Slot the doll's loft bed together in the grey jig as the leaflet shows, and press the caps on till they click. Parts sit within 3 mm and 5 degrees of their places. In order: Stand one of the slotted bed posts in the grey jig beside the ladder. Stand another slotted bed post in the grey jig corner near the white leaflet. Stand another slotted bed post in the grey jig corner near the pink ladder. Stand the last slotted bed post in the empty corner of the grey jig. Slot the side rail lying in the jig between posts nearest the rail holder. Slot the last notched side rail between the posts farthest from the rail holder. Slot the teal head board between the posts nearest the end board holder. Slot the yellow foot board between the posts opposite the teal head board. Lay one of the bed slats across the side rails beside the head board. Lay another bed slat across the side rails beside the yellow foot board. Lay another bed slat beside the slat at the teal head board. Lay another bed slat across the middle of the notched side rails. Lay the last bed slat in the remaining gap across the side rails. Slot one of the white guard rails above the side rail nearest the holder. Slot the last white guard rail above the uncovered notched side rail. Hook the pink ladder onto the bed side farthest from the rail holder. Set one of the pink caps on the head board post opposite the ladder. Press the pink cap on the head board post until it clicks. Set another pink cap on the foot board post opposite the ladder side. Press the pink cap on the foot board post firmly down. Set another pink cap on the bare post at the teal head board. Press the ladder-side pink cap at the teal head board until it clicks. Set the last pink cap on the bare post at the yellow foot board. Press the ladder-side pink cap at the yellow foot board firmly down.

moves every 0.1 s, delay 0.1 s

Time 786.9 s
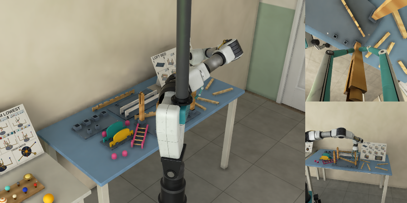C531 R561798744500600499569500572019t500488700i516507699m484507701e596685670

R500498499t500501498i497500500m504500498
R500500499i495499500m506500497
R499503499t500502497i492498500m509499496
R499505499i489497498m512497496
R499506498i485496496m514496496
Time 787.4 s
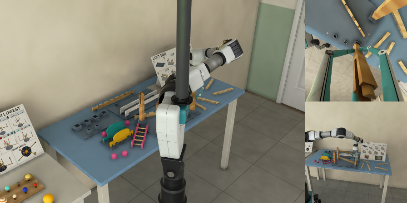C531 R561798744500600499569500572020t500489699i517509701m484509699e596686670

R499498499t500502501i483495494m515495497
hold
hold
hold
hold
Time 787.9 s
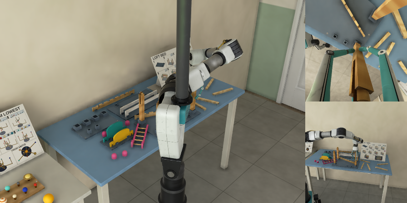C531 R561799744500600499569500572018t500489699i516508701m484508700e596686671

hold
R499498498
R499497497501501499500
R498497496501502498500
R498499497
R498502498
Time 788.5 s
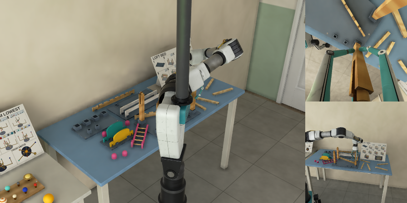C531 R561798744501600500570499571018t500489699i516508701m484508700e596685670

R499504499
R499505499
R499506499
R499506498
R499506499
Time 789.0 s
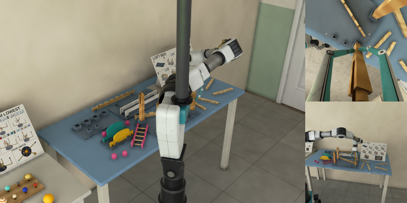C531 R561801744502600500570499571018t500489699i516508701m484508700e595685671

R499505499
R499505499
R499505499
R499505498
R499505498
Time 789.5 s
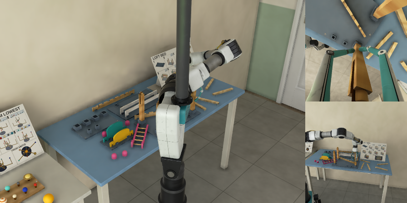C531 R561804744502600500570499571018t500489699i516508701m484508700e595686672

hold
R499501499
hold
hold
Rt500501500i499500500m501500500
Rt500499500i500500501m500500501
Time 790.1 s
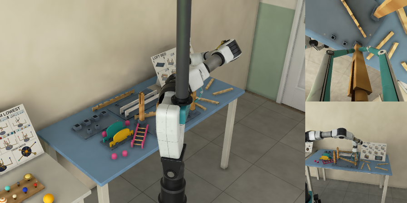C531 R561805744502600500570499571018t500489699i516508700m484508700e594687672

Ri501500500m499500500
Rt500498500i500500499m499501499
Rt500497500i501501499m499501499
R500498499t500497500i502502500m498502500
R500494499t500490500i505504500m494504500
R500488499t500486500i508506499m491506499
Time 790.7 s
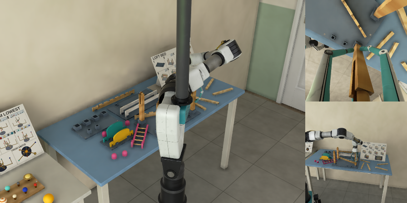C531 R561805744502600500570499571026t500485700i519510701m481510700e594687672

R499476498t500489500i506504499m495504499
R499465498i502502500m499501500
R499452498i499500500e504486491
R499442498
R499437499
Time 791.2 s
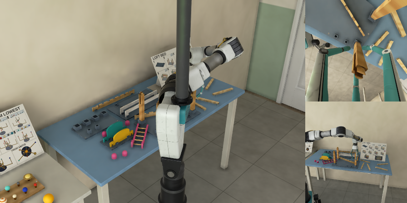C531 R561793743502600500570499571044t500472700i525514700m475514700e596682670

R499436498
R496441496500504500500
R491449492500509500500
R483464486500519500500
R475480481500529500500
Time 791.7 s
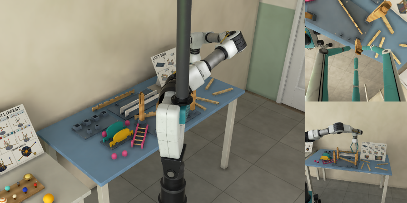C531 R559769742502600501574498567044t500472700i525514700m475514700e597672663

R464502477500540501500e490489505
R457521476501549501500e485493513
R451540479501556501500e478498524
R448553483500560501500e470503535
R445563490500562501500e462511545
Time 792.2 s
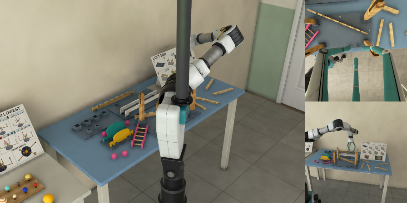C531 R544774734501600501599498510044t500472700i525514700m475514700e592665665

R445568497500563501500
R446568504501561501500
R449564509501558501500
R454557512501551501500
R460548514501544501500
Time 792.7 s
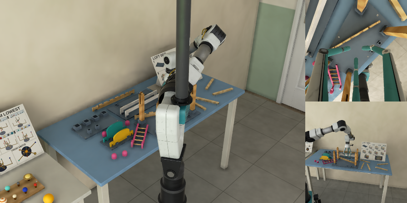C531 R522802735501600500573499431044t500472700i525514700m475514700e575672684

R469538513501535501500
R477528511501526500500
R485517508501518500500
R491510504501511500500
hold
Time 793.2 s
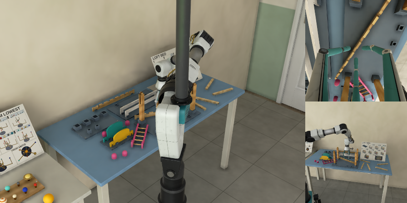C531 R511816740500600500538499407044t500472700i525514700m475514700e562683694

R498501500
hold
hold
hold
R501501498
R501504498
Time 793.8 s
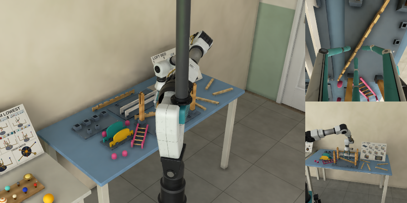C531 R510817741500600500535500406044t500472700i525514700m475514700e561684695

R501511498
R500516499
R500517499
R500514498
R500508499
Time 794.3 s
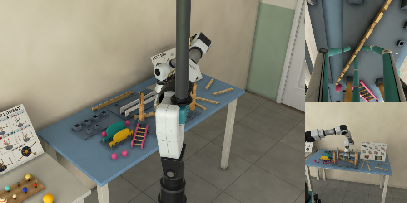C531 R510822740500600500535500406044t500472700i525514700m475514700e559687696

R500504498
R500502498
hold
hold
hold
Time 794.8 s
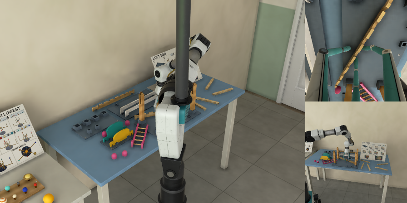C531 R510825740500600500535500406044t500472700i525514700m475514700e558688697

R500498499
hold
Rt500505501i493496500m507496500
Rt500510499
Rt500510498i493496500m507496500
Rt500511498i496498500m504498500
Rt500509499
Rt500508499i499499500
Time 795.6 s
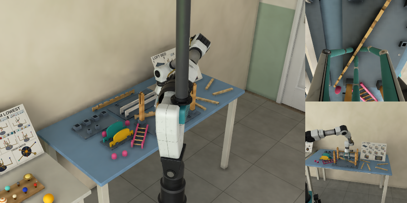C531 R510824741500600500535500406023t500484698i517510700m483509700e558688697

Rt500509498
Rt500509498
Rt500510497i499498499m501498499
Rt500510496i498497498m501496498
Rt500510496i498494498m501494498
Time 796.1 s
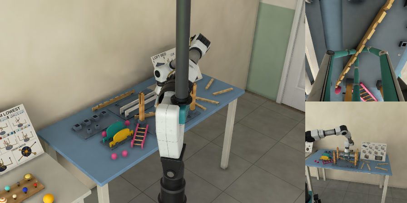C531 R510824741500600500535500406017t500494697i516511700m484511700e558688697

Ri497491498m502491498
Ri497489498m502489498
Ri496488498m503488498
hold
hold
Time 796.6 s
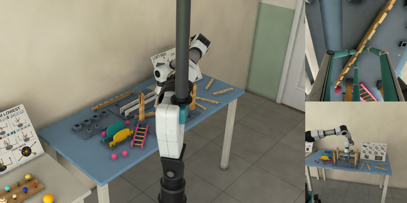C531 R510824741500600500535500406016t500494697i515510699m484510699e558688697

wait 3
R499494499
R499488499
R500476499e508495496
R501465498
R501452498
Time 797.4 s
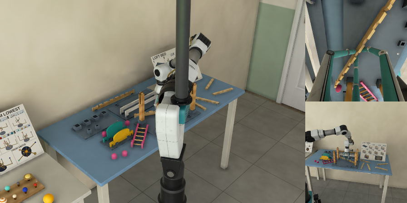C531 R510822741500600500535500406015t500494697i515509700m484509700e559687696

R501443498
R500435499
R500431498
R500428498
R500428498e514477484
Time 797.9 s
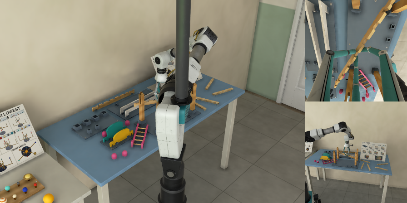C531 R510799741500600501535501406015t500494697i515509700m484509700e566675690

R499430499499497499500
R498435500498493499500
R496445503496486497500
R494457504494480496500
R493475505493476494500
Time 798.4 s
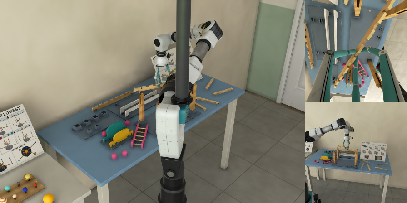C531 R509772741501600499541499409015t500494697i515509700m484509700e570666684

R492491506492475495500
R494501505493478495500
R495506503494482497500
R497505501496488498500
R498504500498493499500
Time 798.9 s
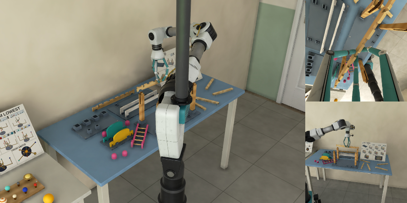C531 R507767743510599491567486427015t500494697i515509700m484509700e564670689

hold
hold
hold
hold
R500501499
R501503499
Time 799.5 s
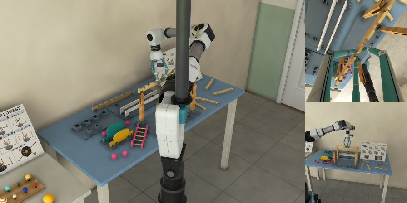C531 R506768743511599489571485432015t500494697i515509700m484509700e562672691

R501505498501499499500
R501505498
hold
R500501498500500500500
hold
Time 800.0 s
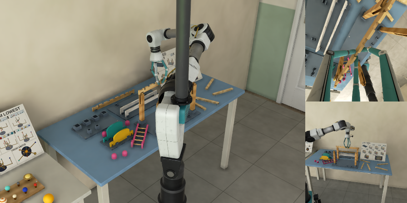C531 R507770743512599490572484432015t500494697i515509700m484509700e562672691

hold
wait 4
R501500499
R501502499
R501504499
R500504498
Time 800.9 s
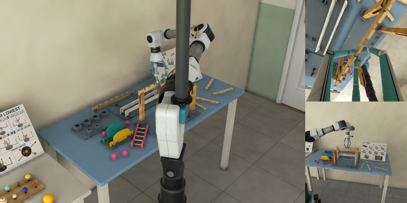C531 R507771743512599490572484432015t500494697i515509700m484509700e562673691

R500504498
R500504498
hold
R501501499
hold
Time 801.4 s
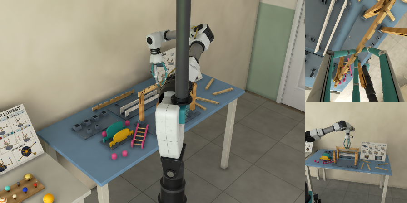C531 R506773743512599490572484432015t500494697i515509700m484509700e561673692

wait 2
R501500498
R501503498
R500508498
R500513499
R500518499
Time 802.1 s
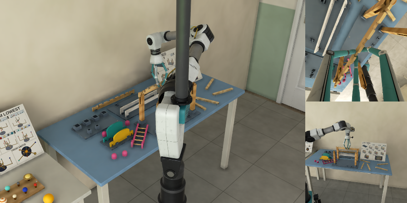C531 R507775743512599490572484432015t500493697i515509700m484509700e561674692

R500522499
R501524498
R501524498
R501522499
R500519499
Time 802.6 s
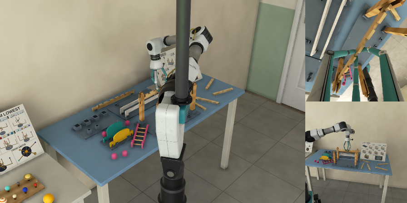C531 R507784743512599490572484432015t500493697i515509700m484509700e560677694

R500515498
R500510499
R501506499
R501503499
R501501498
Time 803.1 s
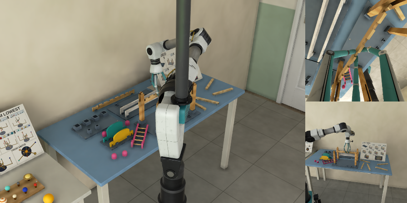C531 R507791743512599490572484432015t500494697i515509700m484509700e558680695

hold
hold
Rt500509497i500499500m501500500
Rt500503499i500499500m501500500
Rt500499500i500499500m499500500
Rt500497501i501499500
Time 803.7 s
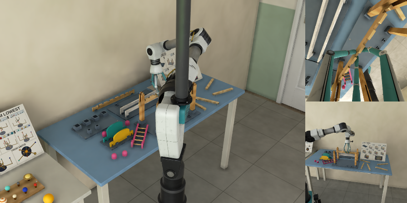C531 R507791743512599490572484432017t500494697i515512700m484511700e558680695

Rt500498500i502499500m498499500
Rt500498500i503500500m497500500
R500495499t500494500i505502500m495502500
R500491499t500483501i508504499m491505499
R501483499t500484502i507504500m493504500e503501499
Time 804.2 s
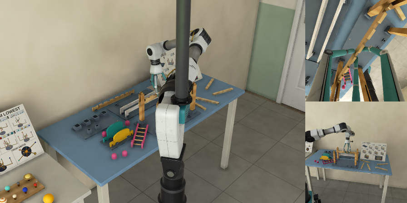C531 R507791743512599490572484432027t500487697i520512700m480511700e558680695

R500476498i504502500m497502500
R496471498t500496501i501500500
R490471498
R479477498
R469487497
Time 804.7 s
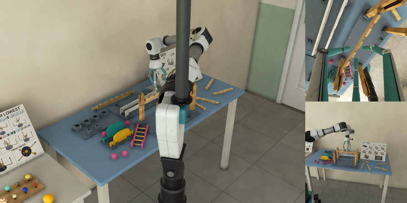C531 R505782743512599490572485432044t500472699i525515700m475514700e560678694

R462501497
R460513497
R464522497
R472525497
R481522498
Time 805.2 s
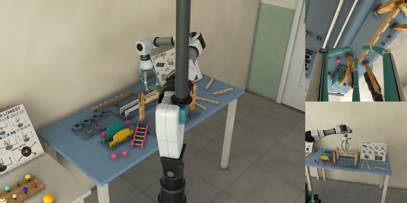C531 R490785743512599490572484432044t500472699i525515700m475514700e552686699

R489517498
R495511498
R499507498
hold
hold
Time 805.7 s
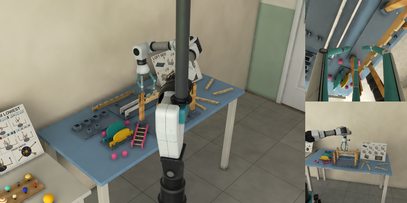C531 R486791742512599490572484432044t500472699i525515700m475514700e549693701

hold
hold
hold
B501493500
B502482500
B503470500
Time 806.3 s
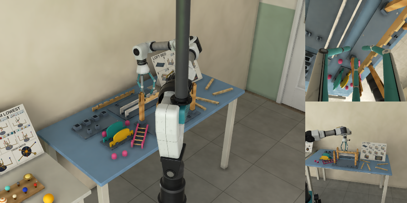C531 R486791743512599490572485432044t500472699i525515700m475514700e549693701

B504459500
B505451500
B505448501
B505449501
B505453500
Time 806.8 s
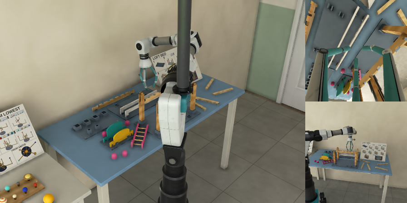C531 R490792768512599490572484432044t500472699i525515700m475514700e551695723

B504460500
B503469500
B502481500
B501492500
hold
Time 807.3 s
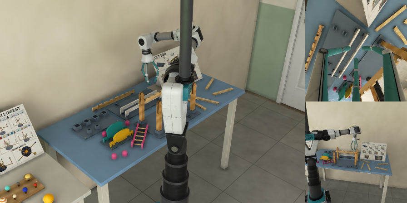C531 R492792785512599489572484432044t500472699i525514700m475514700e555693742

hold
hold
hold
hold
hold
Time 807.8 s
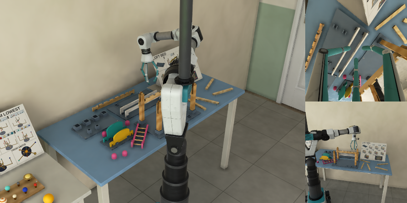C531 R492791784512599490572484432044t500472699i525515700m475514700e555693742

hold
hold
hold
R496501498
R489504498501500501500
R475509497501501501500
